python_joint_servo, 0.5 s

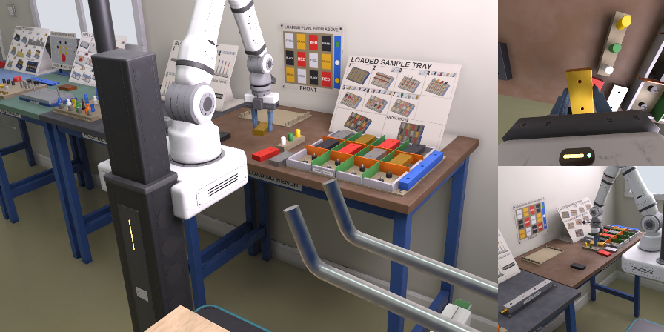R joints -5 23 134 1 23 -12, 429 33 91, 0 1 -100, 27 -96 -1, 42. Torso joints 555. Base. Camera -913 -978 673, 71 58 -40, 61 -79 -6
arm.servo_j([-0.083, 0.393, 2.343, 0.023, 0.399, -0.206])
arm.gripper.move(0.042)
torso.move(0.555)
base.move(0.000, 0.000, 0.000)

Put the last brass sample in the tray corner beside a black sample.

arm.servo_j([0.262, 0.391, 2.344, 0.016, 0.401, -0.296])
arm.gripper.move(0.032)
